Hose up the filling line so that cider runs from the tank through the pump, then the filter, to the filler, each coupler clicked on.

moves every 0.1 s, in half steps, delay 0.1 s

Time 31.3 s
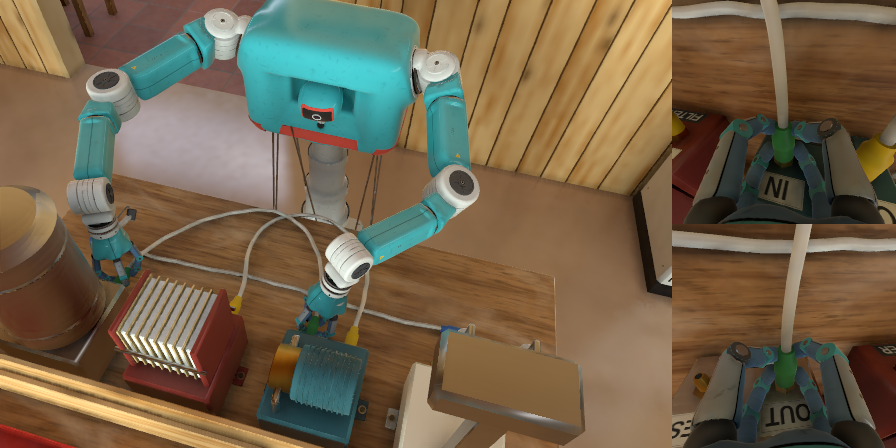C552 R395738396509597476550475417024t500486620i518500622m500523622r481500622e383683481 L503739369470594483579534551024t500516621i517500621m500478623r479500622e571694427

Rt500498500i502500500m500502500r498500500 Lt500502500i502500500m500498500r498500500
Rt500498500i502500500m500503500r498500500 Lt500502500i502500500m500497500r497500500
Rt500497500i502500500m500503500r498500500 Lt500503500i502500500m500497500r497500500
Rr498500500
Rt500498499i502500499 Lt500502499i502500499r498500499
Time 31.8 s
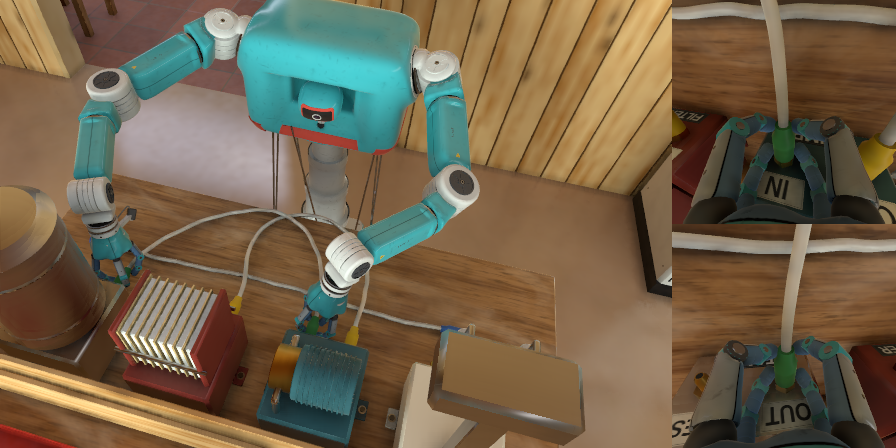C552 R395738396508597476550475417033t500481621i522500623m500527623r477500623e383682481 L503739369470594483579534551033t500520622i521500622m500474623r475500623e571694427

Rt500500499i501500499r498500499 Lt500500499i501500499m500500499r499500499
Rm500498500r499500500 Lt500502500i502500500m500501500r501500500
R501492503500502500500t500494501i506500500m500502499r494500500 L501492503500498500500t500507501i507500501m500496500r496500500
R502478508501514498500t500487503i511500501m500507500r490500501 L502472508500494500500t500513502i512500502m500491501r491500501
R502462513499526497500t500487503r490500501 L508452515500486500500i511500501
R502456517496532498500t500490502i508500501 L518446517500482500500t500508501m500494500
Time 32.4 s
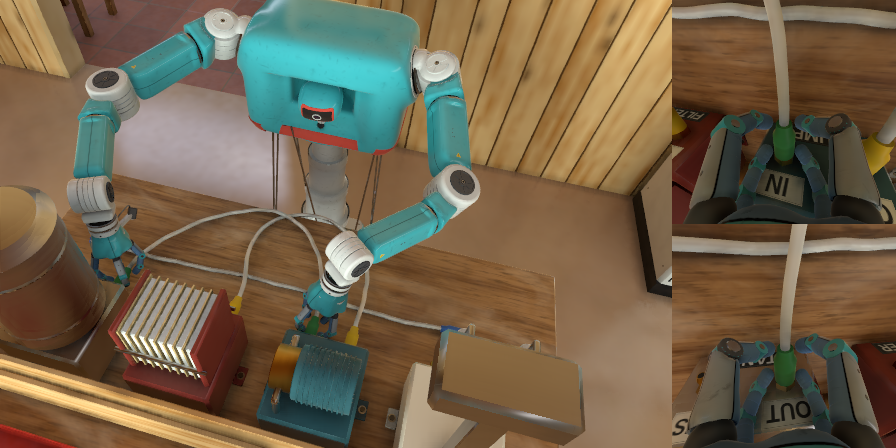C552 R396737396508597476546475415041t500475621i527500622m500529623r472500623e382682481 L503737370471594483578534552043t500527622i527500623m500471623r471500623e572693427

R500460518496532498500 L526454514501480503500i504500500
R497470519497530496500r498500500 L535468512501472503500
R496482520497530496500 L541482513501466503500
R495490522496532498500 L548488512501464503500
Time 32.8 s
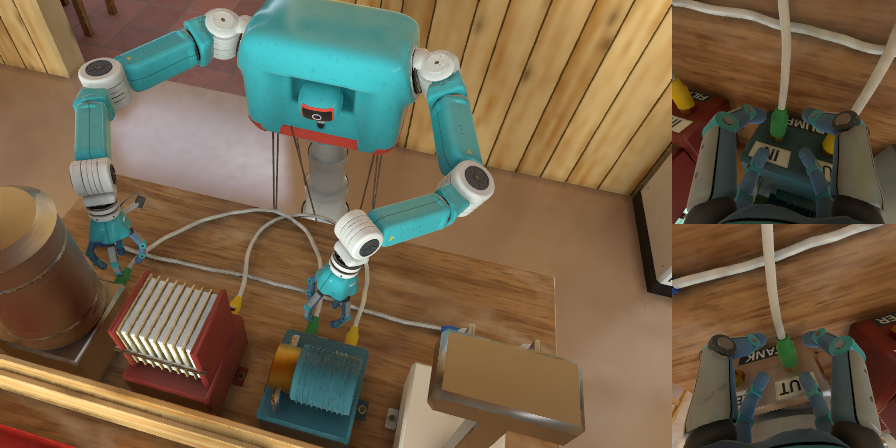C552 R395729400504596473525473407056t500466623i535500623m500535623r466500623e378678485 L508728372473594479568534565056t500535623i535500623m500465623r465500623e579690427

R495494522496532498500 L553490510501464503500
R495498522497532496500t500499500 L556492510502466501500
R491500525497532496500 L556494510502466501500
R490502527497532496500 L558494510501464503500
